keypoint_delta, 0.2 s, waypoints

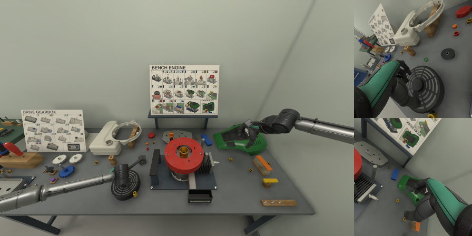R 331 427 402, 0 100 -1, 0 1 100, 59, tips 15 10 125, 24 84 126, 6 84 126, -10 40 66, -21 39 59. L -276 624 306, -1 100 0, 76 0 -65, 32, tips 15 -14 108, 15 -79 109, 6 -44 74, -10 -40 66, -21 -39 59. Base. Head 0 35. Camera 700, 0 59 80, 100 0 0

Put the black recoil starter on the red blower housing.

R500500500501500496501500505t500500500i500501500m500500500r500500500l500500500 L501506498504501497497501503t500500500i500500500m500500500r500500500l499500500 B500500500 E500500
